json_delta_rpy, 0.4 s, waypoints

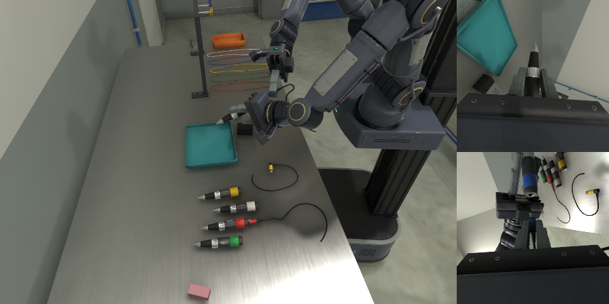R 420 259 1086, 13 92 -36, -22 -33 -92, 11. L 526 316 1043, 80 -47 -38, 38 -9 92, 25. Camera 451 1033 1592, 10 -71 -70, -99 -10 -5

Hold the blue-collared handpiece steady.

{"right": {"position": {"x": -0.1, "y": -0.1, "z": 0.2}, "grip": 0.00}, "left": {"position": {"x": -15.3, "y": -8.0, "z": 7.2}, "rotation": {"roll": -2.1, "pitch": -0.1, "yaw": 0.5}, "grip": 0.00}}
